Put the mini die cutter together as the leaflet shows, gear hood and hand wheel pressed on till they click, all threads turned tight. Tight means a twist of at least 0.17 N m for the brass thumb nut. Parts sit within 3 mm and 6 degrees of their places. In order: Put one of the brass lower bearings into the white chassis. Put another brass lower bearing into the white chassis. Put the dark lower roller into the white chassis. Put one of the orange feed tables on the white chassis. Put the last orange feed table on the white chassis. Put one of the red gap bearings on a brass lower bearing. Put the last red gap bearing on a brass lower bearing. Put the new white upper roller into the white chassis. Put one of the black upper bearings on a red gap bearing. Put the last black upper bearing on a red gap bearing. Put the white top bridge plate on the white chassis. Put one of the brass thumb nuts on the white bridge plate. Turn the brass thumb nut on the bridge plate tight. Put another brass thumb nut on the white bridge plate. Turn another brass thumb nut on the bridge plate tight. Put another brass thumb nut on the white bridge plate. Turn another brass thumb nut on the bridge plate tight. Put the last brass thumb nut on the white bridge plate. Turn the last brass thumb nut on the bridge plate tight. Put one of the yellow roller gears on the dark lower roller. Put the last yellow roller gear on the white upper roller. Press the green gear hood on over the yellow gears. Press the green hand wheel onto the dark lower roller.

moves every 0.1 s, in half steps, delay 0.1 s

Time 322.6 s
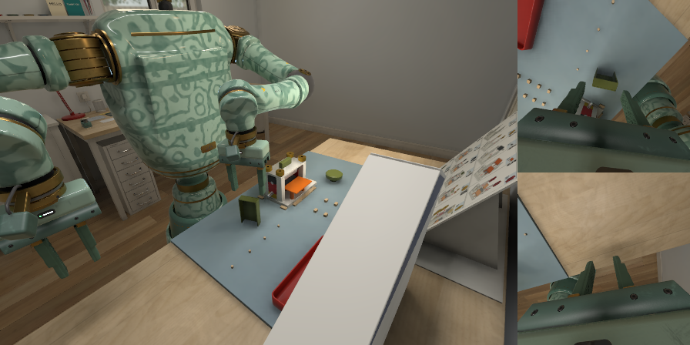C529 R423575317500600500426500432034e355506338 L487584378500600500408500538065e528534438

L496532502502500501500e490528507
L495538504
L499534502
L499532502
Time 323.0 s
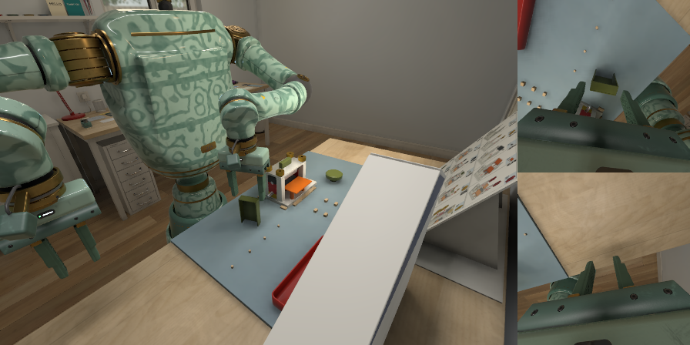C529 R423575317500600500426500432034e355506338 L487589379500600501408500538065e527538439

L499528502
L499516502
hold
hold
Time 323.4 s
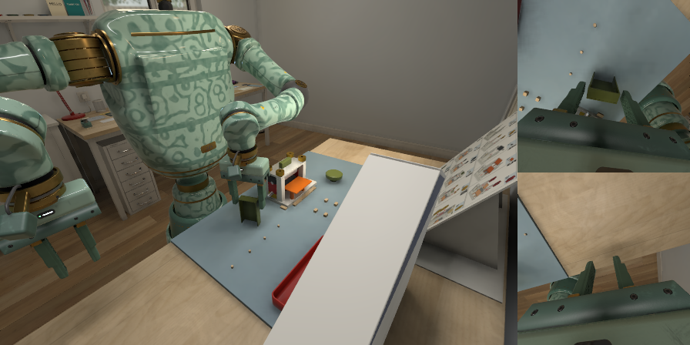C529 R423575317500600500426500432034e355506338 L487595379500600501408500538065e525541440

L502500501500500500460
L500500500500500500460
L500498500500500500460
L500498500500500500490
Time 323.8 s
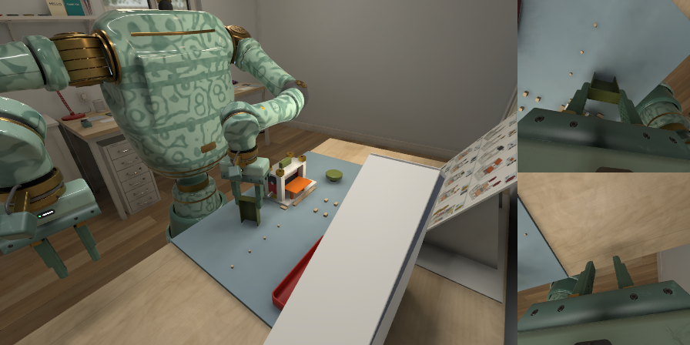C529 R423575317500600500426500432034e355506338 L487595379500600501408500538049e525541440

L500498500500500500490
L499500502500500500490
hold
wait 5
L502474501
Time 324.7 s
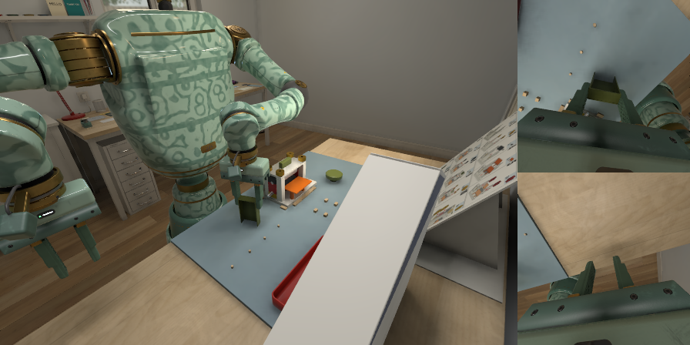C529 R423575317500600500426500432034e355506338 L487595379500600501408499538049e525541440

L505448503
L513430517500502500500
L524424532500506500500
L538420547499510502500
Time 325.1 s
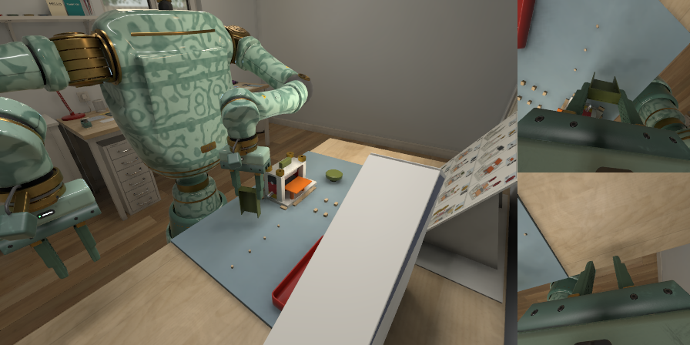C529 R423575317500600500426500432034e355506338 L488586380500600500408500539049e529536440

L546422555500512500500e559452542
L548426559502512501500e555452547
L547430558502510501500e549450548
L543446553503510500500e542462548
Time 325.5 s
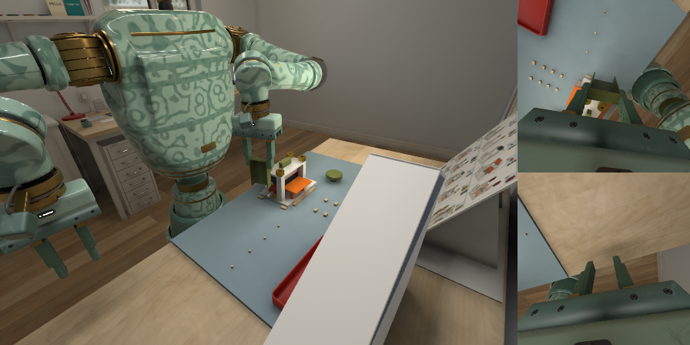C529 R423575317500600500426500432034e355506338 L497570390500600499411500546049e541526448

L538466547503510500500e533476543
L532484538502508501500
L530492537500508500500
L541494549500510500500
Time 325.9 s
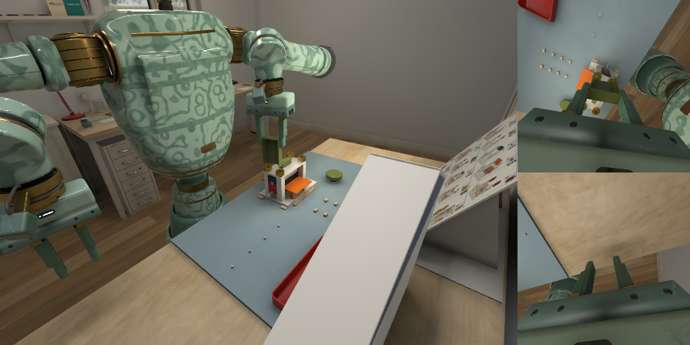C529 R423575317500600500426500432034e355506338 L505562400499600500414500552049e548520457

L554494566500514500500
L564494578502516501500e528508594
L568496581502516501500
L564498578503514500500
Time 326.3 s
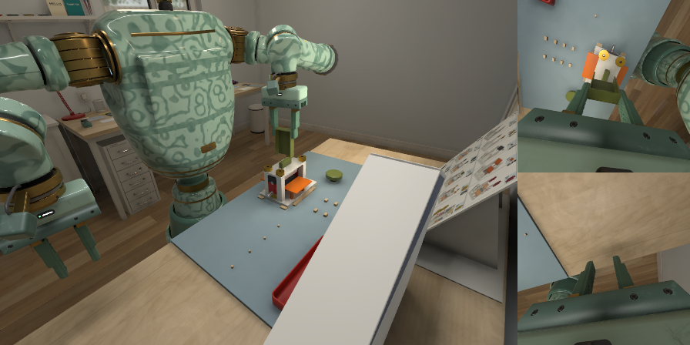C529 R423575317500600500426500432034e355506338 L516561412499600499420500559049e554521473

L558500571501514498500
L542516552501510498500
L523528529500506500500
L510524510
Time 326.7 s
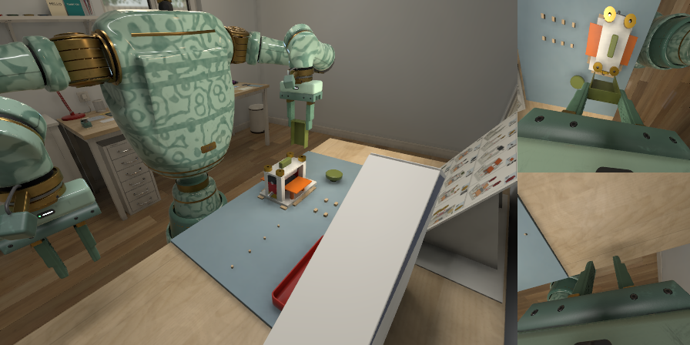C529 R423575317500600500426500432034e355506338 L527562426499600499425500567049e556522492

L503508502
hold
hold
L499500502
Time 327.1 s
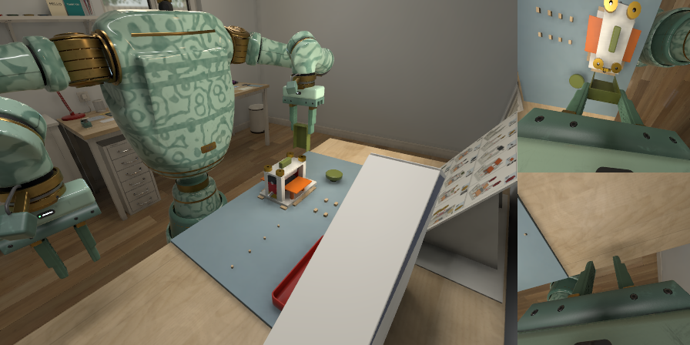C529 R423575317500600500426500432034e355506338 L529565428499600499426500567049e556524494

L499502502
L497514500501502498500
L496528499502502497500e493524495
L497542500e488536499
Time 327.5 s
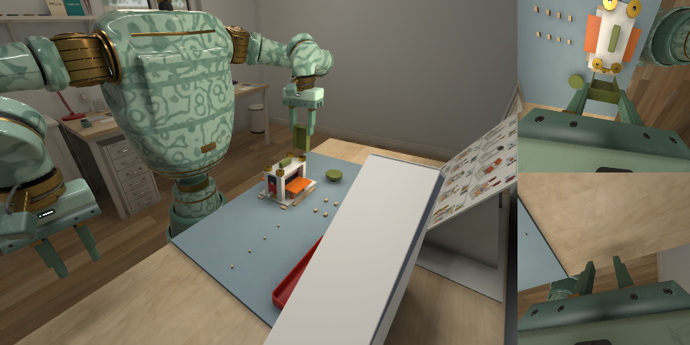C529 R423575317500600500426500432034e355506338 L528567428500600500427500568049e556525494

L499552502e487542505
L499558502e484544508
L499560502500500500500e481544509
L499558502e481542509
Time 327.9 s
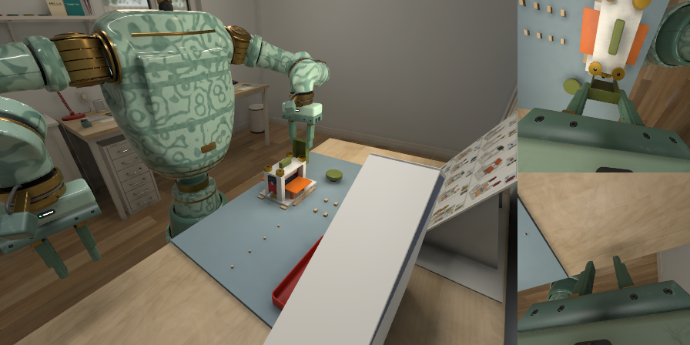C529 R423575317500600500426500432034e355506338 L528578428500600501427500568049e553533494

L499556502e481538506
L497544498e485530504
L497530498e488522499
L497514498
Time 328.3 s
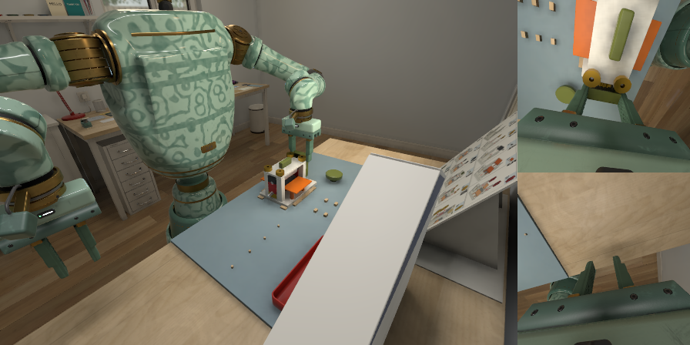C529 R423575317500600500426500432034e355506338 L528589427500600501427500568049e549541496

L498504499
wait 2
L500500500
L503502500
hold
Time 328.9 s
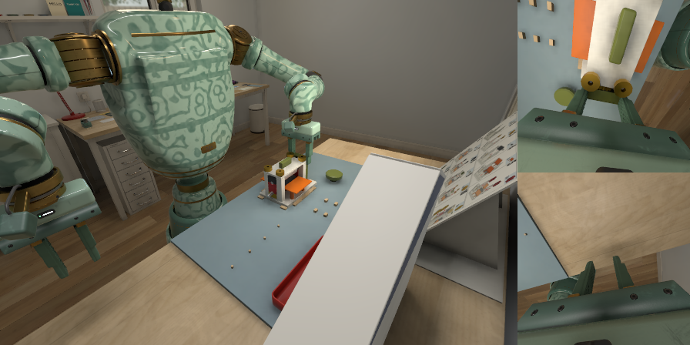C529 R423575317500600500426500432034e355506338 L528590427500600501427500568049e548543496

hold
L499502502
L499504502
L499506502
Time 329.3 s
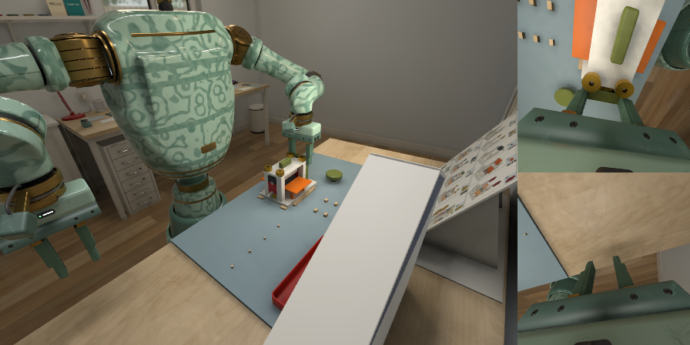C529 R423575317500600500426500432034e355506338 L528591427500600500427500568049e548543496

L500506500
hold
hold
L500506500
L499512502
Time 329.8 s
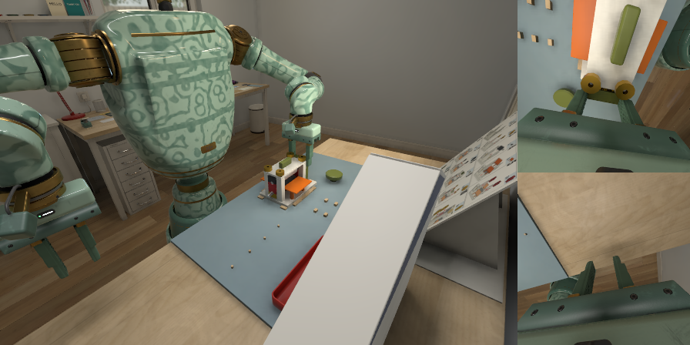C529 R423575317500600500426500432034e355506338 L528592427500600501427500568049e548544496

L499518502
L499522502
hold
hold
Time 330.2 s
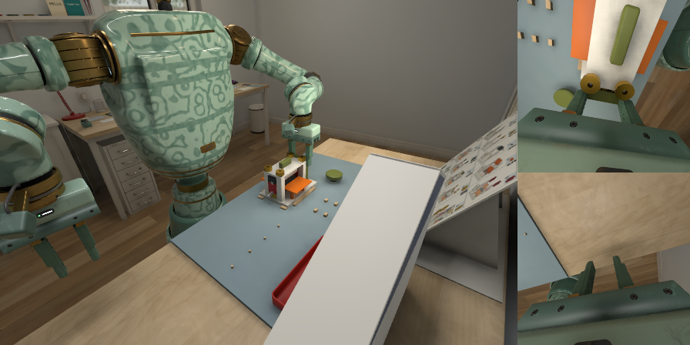C529 R423575317500600500426500432034e355506338 L528592427501600500427500568049e548544496

hold
L499514502
L499508502
L499500502
L499496502
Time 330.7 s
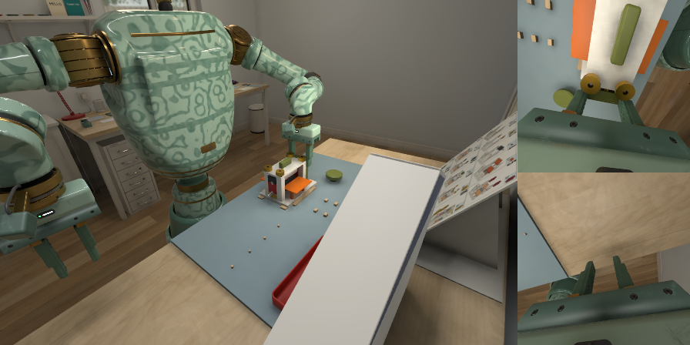C529 R423575317500600500426500432034e355506338 L528592427500600500427500568049e548544496

L499494502
hold
hold
R516500519503506502500 L500494500500500500510
R538500540507512505504 L500490500
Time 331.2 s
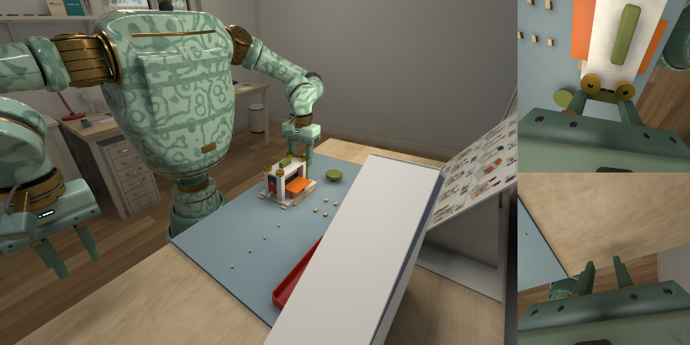C529 R423575317500600500426500432034e355506338 L528592427500600500427500568049e548544496

R560500558509516509500 L499470502
R571500568510520510503 L500454503502498501500
R580500574513522509500 L507440510502494501500
R580500577514524508503e595486467 L520438524500486500500
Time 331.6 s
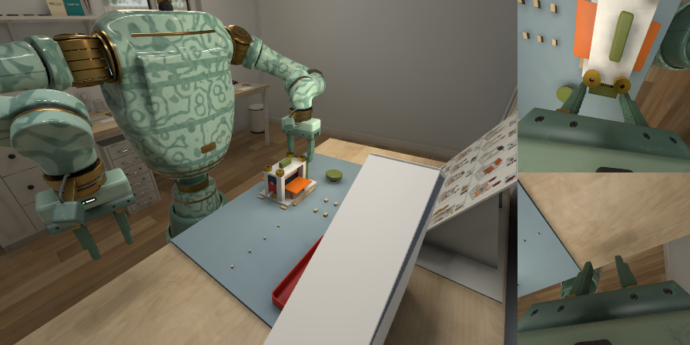C529 R434575327495600506419499441041e367505331 L528587427500600500426500568059e550540495

R580500577514524508500 L538456550500470500500
R579500579514524508500 L556478572500458500500e500468586
R581500580515524506500 L563492584500452500500e491472599
R582500578516524504505 L564494585500450500500e485466600
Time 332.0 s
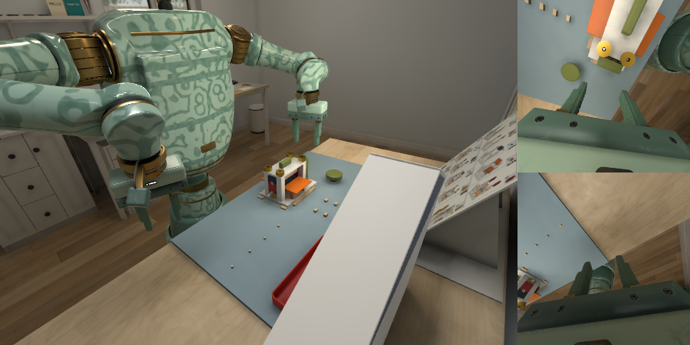C529 R451575343491598516410499456044e387503325 L535577436500600501415500552059e552531506

R583498577516524504500 L565494584500448500500
R583498577515524503503 L565494584500448500500
R583498577515524503500 L565494584500450500500
R583498577516522502503 L564494585500452500500
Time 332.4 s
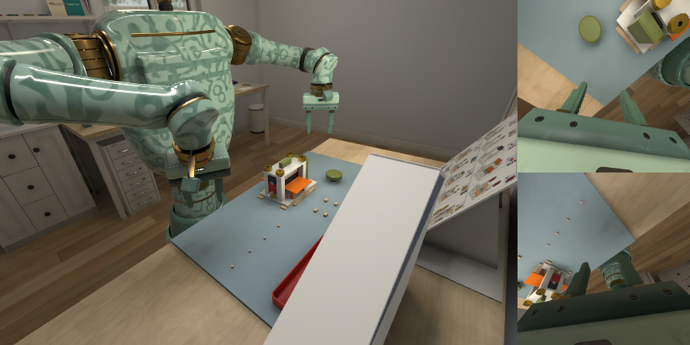C529 R468575359491595528404499472052e407503325 L549576454500600500402500518059e548523526

R584498578517522500500 L563494584500452500500
R584498578517524500503 L560494578500454500500
R586498576517524500500 L549494562500462500500
R585500573517524500503 L533496546501472498500
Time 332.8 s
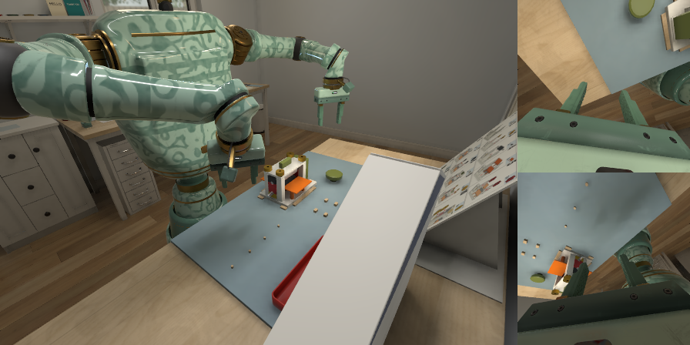C529 R486575375494591540401499488058e424506329 L563575470499600500401499483059e542513539

R585498573516524499500 L517498524501486498500
R587498575517524497503
R587496575515524496500 L500498500500500500500
R587498575515526496503
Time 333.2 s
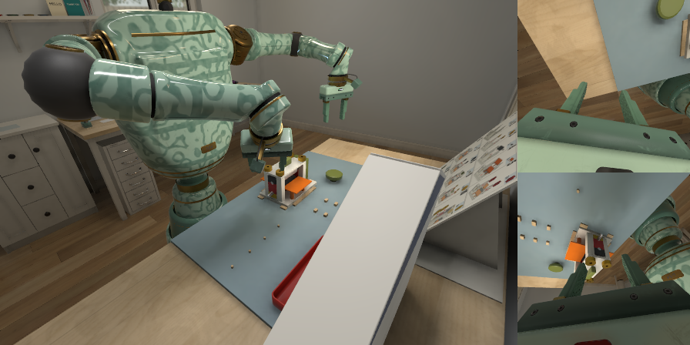C529 R504575391501586551400499504064e439510336 L567575477500600500405500470059e540510543

R588498573515526496500
R588498573516524494500
R588496570516524494500
R583498567515524493504
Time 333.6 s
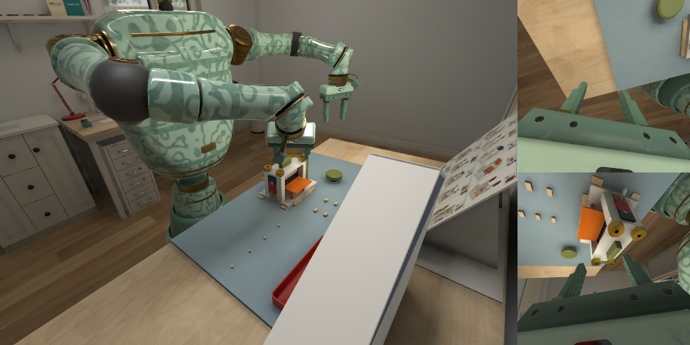C529 R522575407512580559402499521067e452515345 L567575477500600500405500470059e540510543

R568500553512520494500
R552504540509514494500e523512536
R542510530506512495500
R537516527506512495500
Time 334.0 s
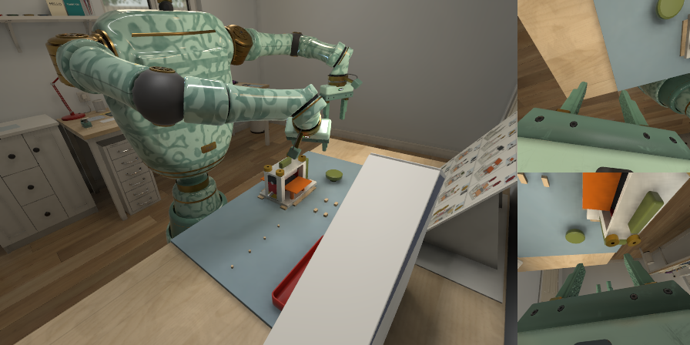C529 R536576419522574564406499534071e460519355 L567575477500600500404500470059e540510543

R531528522505510496500
R524532517502508497500
R513522509
R505508503
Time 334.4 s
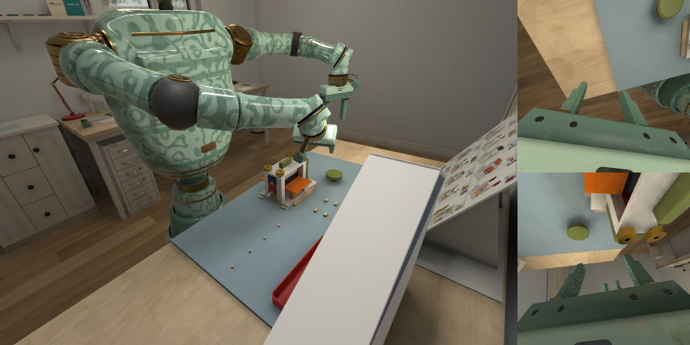C529 R543581424528571565409499540071e463524362 L567575477500600500404500470059e540509543

hold
hold
L499500502
B504504500
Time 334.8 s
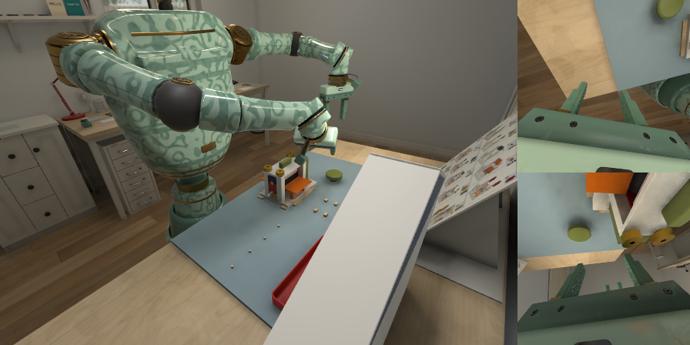C529 R544582424529571564409500541071e463525363 L567575476500600500404500470059e540509543

B510511500
B516519500
B519522500
B519521500
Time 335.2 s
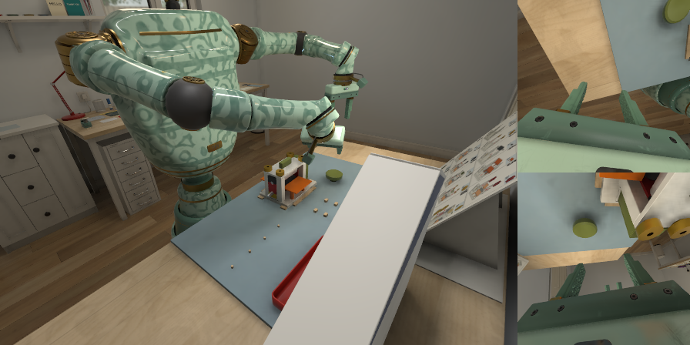C529 R551582425529571564409500541071e468525363 L574575477500600501404500470059e545509543

B515516500
B508509500
hold
hold
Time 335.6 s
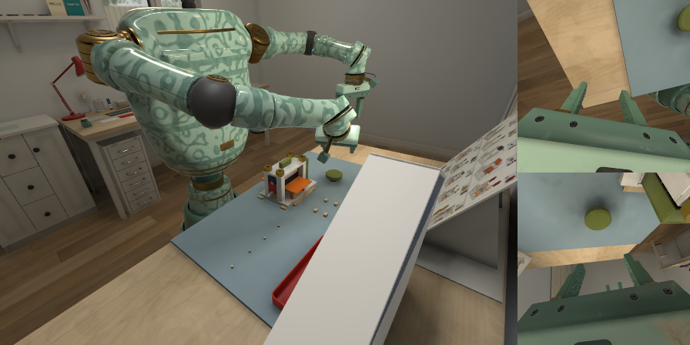C529 R559582426529571564409500541071e478525364 L582575478499600500404500470059e554509544

hold
hold
hold
hold
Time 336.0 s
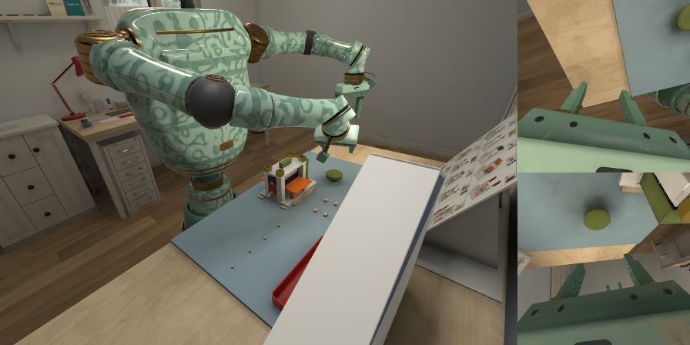C529 R558582426529571564409500541071e478525364 L582575478500600500404500470059e554509544

hold
R498518499
R498538499
R497550500
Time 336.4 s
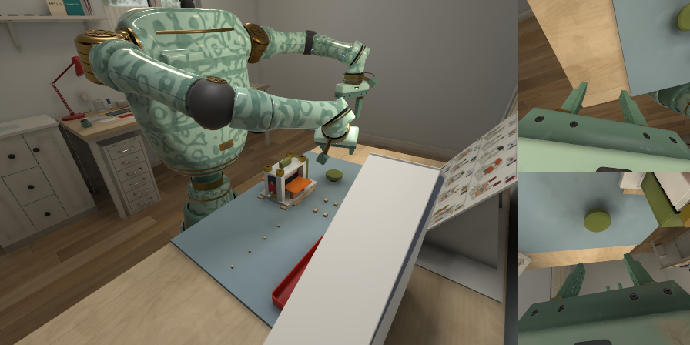C529 R558584425529571564409500541071e478525365 L582575478500600500404500470059e554509544

R500550500
R499546502
R500538500
R500522500
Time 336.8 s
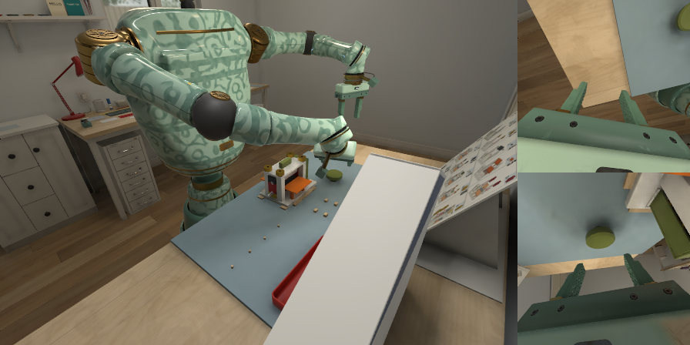C529 R558595426529571564409500541071e477532368 L582575478500600500404500470059e554509544

hold
hold
hold
R499514502503500500500
R497530505
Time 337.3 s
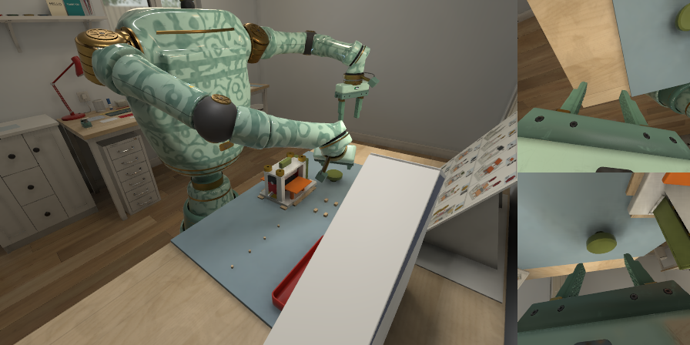C529 R558596426529571564409500541071e477534370 L582575478500600500404500470059e554509544

R497536505
R499532502
R500530500
R499528502
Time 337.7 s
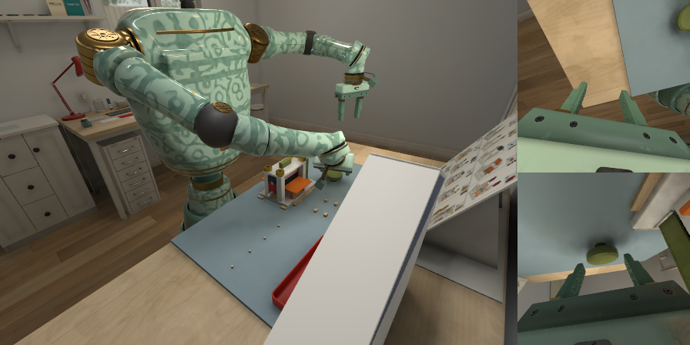C529 R558602426529570565409500541071e477539373 L582575478500600500404500470059e554509544

R497518500
hold
hold
hold
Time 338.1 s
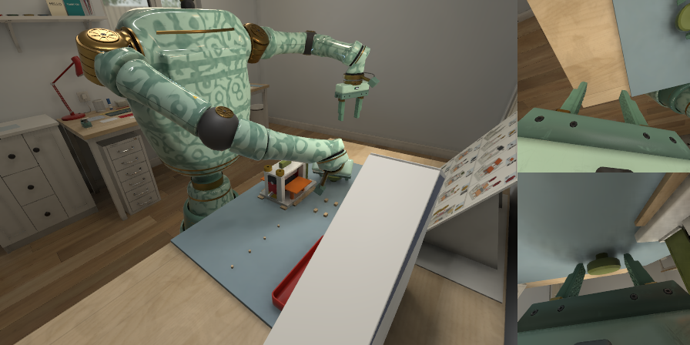C529 R558607426529570565409500541071e476541376 L582575478500600500404500470059e554509544

R500498500500500500460
R500498500500500500460
R500498500500500500460
R500500500500500500490
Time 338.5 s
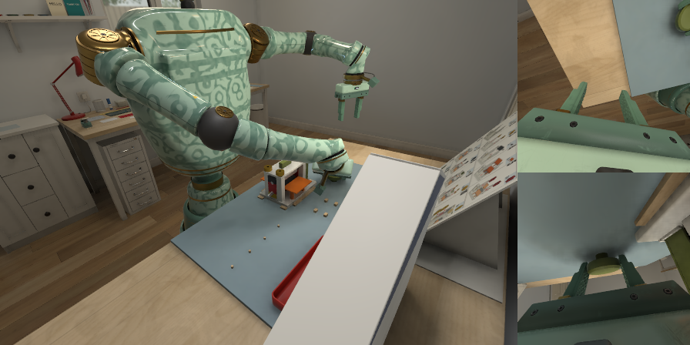C529 R558607426529570565409500541053e476541376 L582575478500600500404500470059e554509544

R500500500501500498490
R499498502501500498490
hold
hold
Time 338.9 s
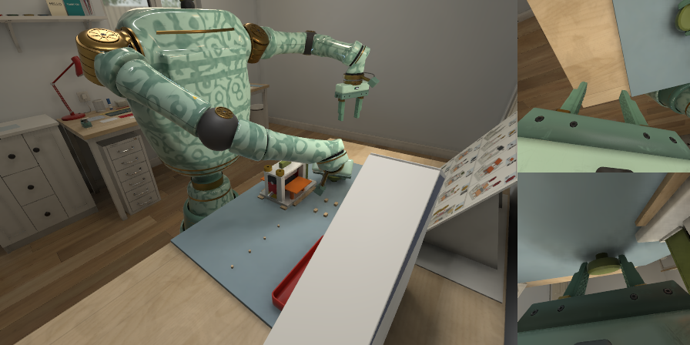C529 R558607426529570565409500541053e476542376 L582575478500600500404500470059e554509544

R498500499
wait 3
R500472500
R500444500
R498424499e504448456
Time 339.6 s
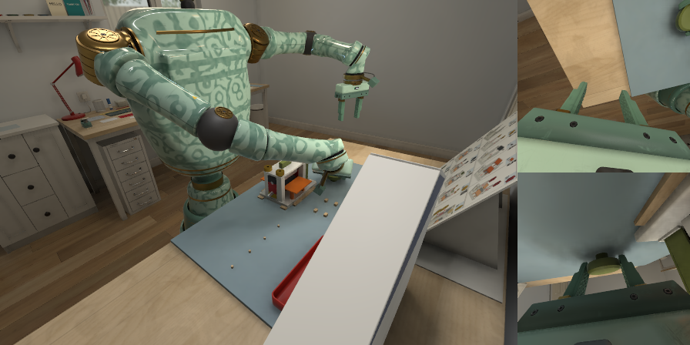C529 R558605426529570565409500541053e476541374 L582575478500600500404500470059e554509544

R496420499499498502500
R486420495493488503500
R477426491489478505500
R466444486484466506500
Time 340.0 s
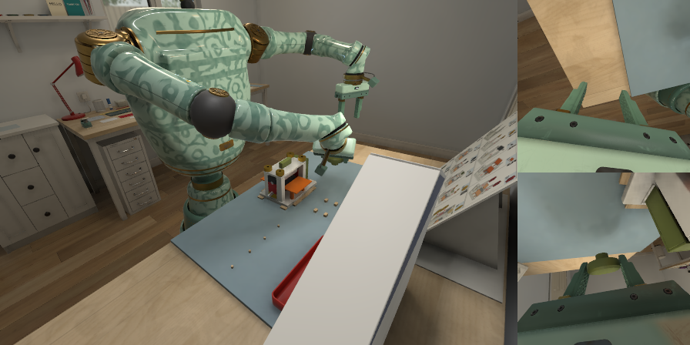C529 R557589426527572564408500538053e477529366 L582575478500600500404500470059e554509544

R458460480478456506500
R456472476475452504500
R456476476473452503500
R454482475474452501500
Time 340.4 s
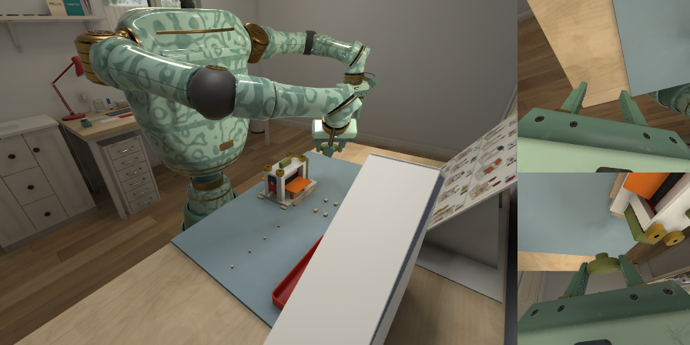C529 R549580422507581558401501512053e479520365 L582575478500600500404500470059e554509544

R455486473474452499500
R458492472475452497500
R459496471475452494500
R461498472474454491500
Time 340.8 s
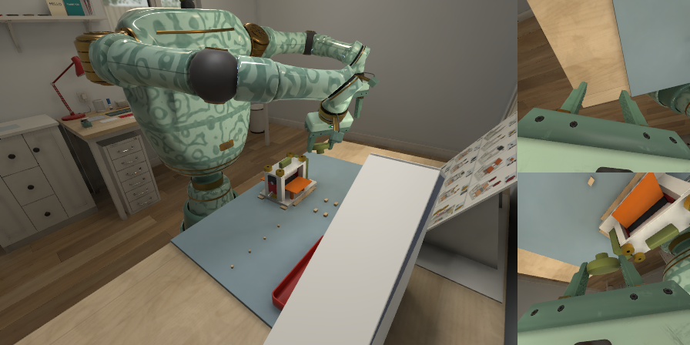C529 R540577416491590542402500478053e481513365 L582575478500600500404500470059e554509544

R463498473475454490500
R466498476479458492500
R472496480483466493500e496476492
R477496484489474492500e494480488
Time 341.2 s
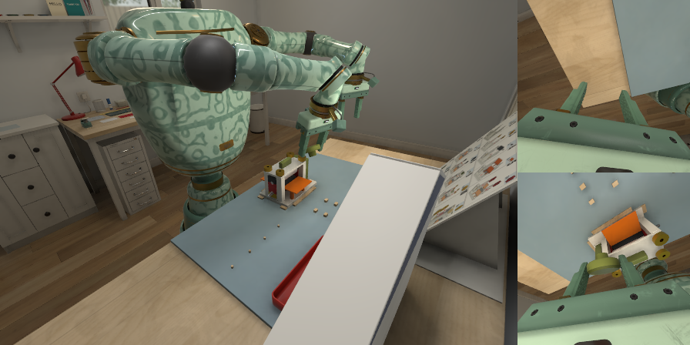C529 R533576411487597522414500448053e480508363 L582575478500600500404500470059e554509544

R483498486489476492500
R480498483488472489500
R475496480485466487500
R470496476484460484500
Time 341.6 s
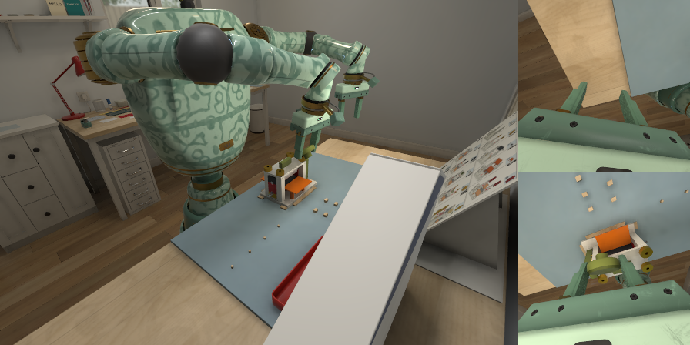C529 R529576407490599510426499432053e478505360 L582575478500600500404500470059e554509544

R467496477486456482500
R469496478487456481500
R474496479490460480500
R480498483492468484500
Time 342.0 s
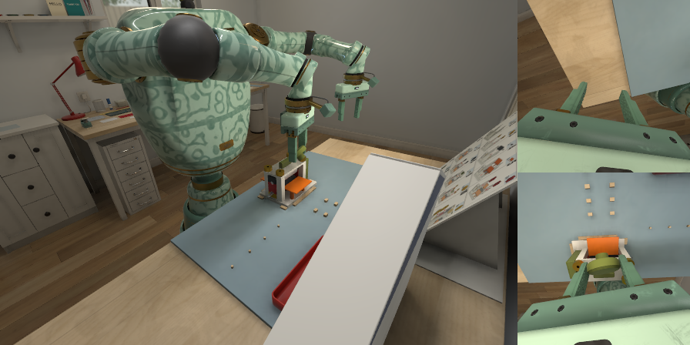C529 R523575403501600498450499413053e473502354 L582575478500600500404500470059e554509544

R484498488494476488500
R485498490495480489500
R484496491497478488500
R485496490497478488500
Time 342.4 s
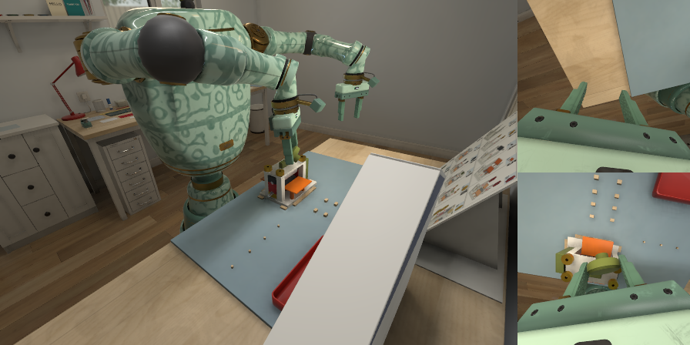C529 R519575400512599495469499405053e468502349 L582575478500600500404500470059e554509544

R487498491498480489500
R487500493497482490500
R487498493498482489500
R486498492498480489500
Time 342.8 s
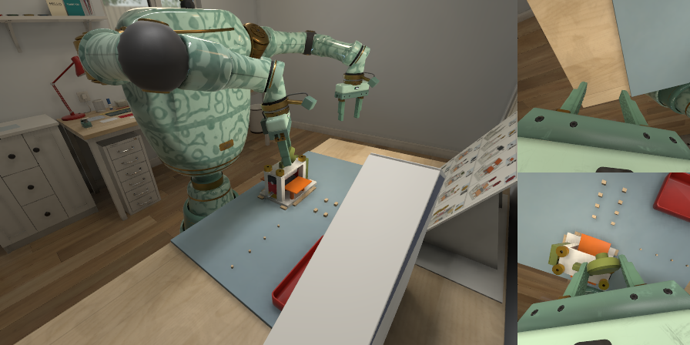C529 R516575398521598495483499401053e463504344 L582575478500600500404500470059e554509544

R484498491499478487500
R484498491499478487500
R486498492501480488500
R487498493500480490500
